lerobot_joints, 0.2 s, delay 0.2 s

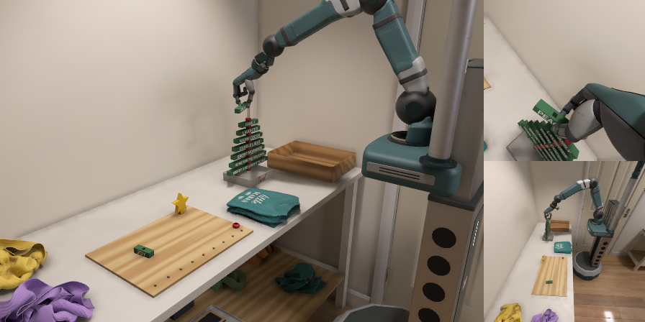R joints -9 20 100 24 -3, 634 108 1083, -1 -3 -100, 98 20 -2, 6, tips 16 31 124, 17 60 125, 7 45 63. Torso joints 647. Base. Camera -277 1249 1371, 59 -73 -33, -78 -63 0
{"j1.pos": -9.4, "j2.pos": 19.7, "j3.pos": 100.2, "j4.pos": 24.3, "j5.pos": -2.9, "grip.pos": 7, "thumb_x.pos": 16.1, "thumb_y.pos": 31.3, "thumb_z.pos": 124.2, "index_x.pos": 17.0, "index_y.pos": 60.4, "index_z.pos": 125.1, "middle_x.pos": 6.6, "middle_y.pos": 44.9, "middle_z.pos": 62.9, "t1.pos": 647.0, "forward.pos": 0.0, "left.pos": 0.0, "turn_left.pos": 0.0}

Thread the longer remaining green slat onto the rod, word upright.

{"j1.pos": -1.9, "j2.pos": 22.0, "j3.pos": 93.6, "j4.pos": 28.0, "j5.pos": -7.2, "grip.pos": 0, "thumb_x.pos": 18.9, "thumb_y.pos": 49.3, "thumb_z.pos": 118.2, "index_x.pos": 19.1, "index_y.pos": 42.9, "index_z.pos": 118.5, "middle_x.pos": 6.6, "middle_y.pos": 44.9, "middle_z.pos": 62.9, "t1.pos": 647.0, "forward.pos": 0.0, "left.pos": 0.0, "turn_left.pos": 0.0}
